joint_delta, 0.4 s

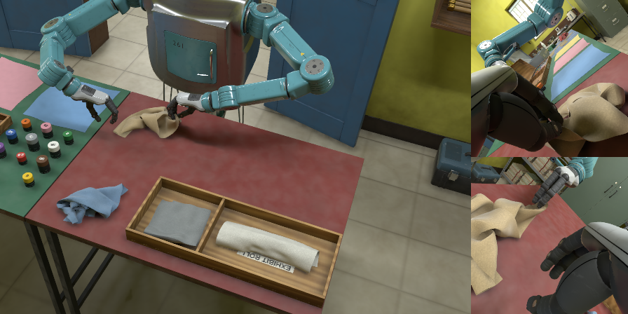R joints 70 44 -55 89 110 -78 -64, 502 -152 863, -4 20 -98, -17 96 21, 35, tips 15 22 125, 21 72 126, 4 72 125. L joints 100 56 -115 128 111 -9 -43, 384 52 853, 5 -43 -90, -12 89 -44, 0, tips 15 -45 121, 21 -53 124, 4 -55 124. Torso joints 210. Base. Camera 1621 640 2025, -68 -20 -70, -34 94 6

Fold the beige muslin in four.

R501501501501500500501499t500500500i500499500m500499500 L643474465463550450577500t502493497i499507497m500503499 T499 B500500500
